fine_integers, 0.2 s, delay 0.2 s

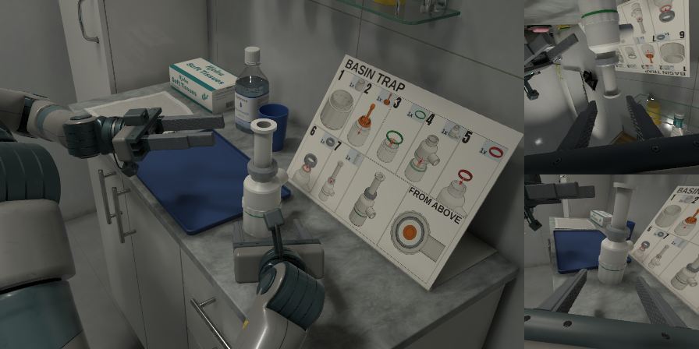R 443 -345 81, 67 67 -33, 71 -71 0, 92. L 475 -189 206, 46 -87 17, 88 47 0, 56. Base. Camera -131 -787 660, 66 52 -54, 63 -77 2
44342,-34489,8085,-20825,-8586,-14784,9179,47527,-18852,20630,7525,12481,-8907,5568,0,0,0

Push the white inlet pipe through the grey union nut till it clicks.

44226,-34612,8159,-20801,-8587,-14797,9179,47596,-18848,20590,7518,12461,-8926,5568,2,-7,-3
